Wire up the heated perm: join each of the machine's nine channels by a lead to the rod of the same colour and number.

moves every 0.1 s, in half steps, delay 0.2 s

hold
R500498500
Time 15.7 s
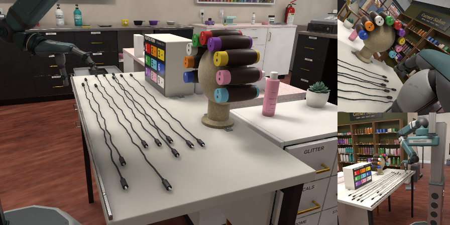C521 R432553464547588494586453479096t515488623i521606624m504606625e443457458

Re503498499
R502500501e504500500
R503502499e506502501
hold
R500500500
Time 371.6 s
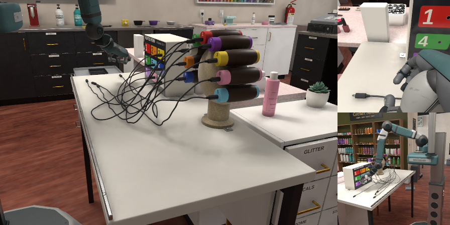C521 R438573600479578559597509522013t517527606i517567608m507543574e408445539

R483548541500480482500
R486550531500484487500
R492546518502490492500
R496536509502496496500
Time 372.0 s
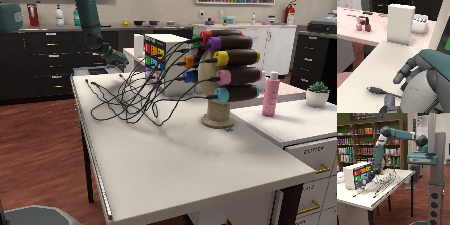C521 R435581607481581555594498535013t517527606i517567608m507543574e406457544

R499520502
hold
hold
R504502511
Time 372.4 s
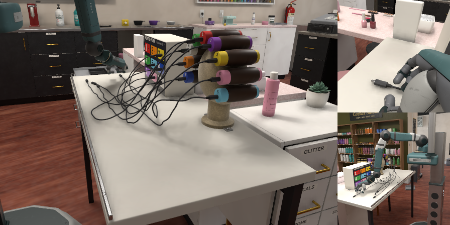C521 R435586608481581555593496537013t517527606i517567608m507543574e406462545

R509508524500498500500
R515514538
R517518543
R514524535500498500500
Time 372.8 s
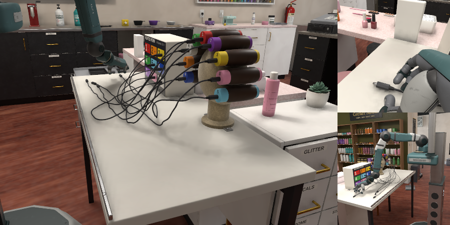C521 R437588614481581555593496537013t517527606i517567608m507543574e406465546

R509530519
R504528506
R502520501
Rm499500500
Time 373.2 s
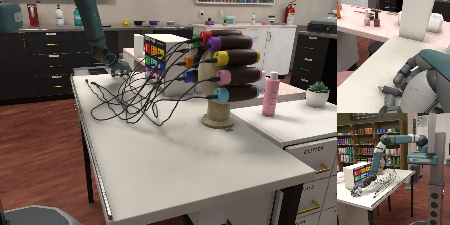C521 R439594618481581555592496538013t518527606i517567608m507543574e406472547

R500508500
Rt499504501i500495500
hold
Ri500495500
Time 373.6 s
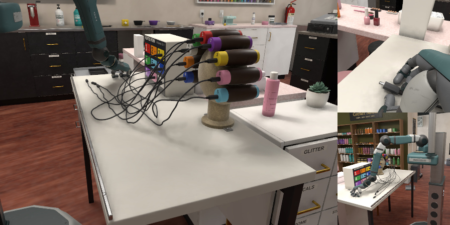C521 R438594618481581555592496538012t518527605i517566608m506543574e406473547

Rt499503501i501495500
Ri501495500
Ri501495500
Rt498503500i500495500
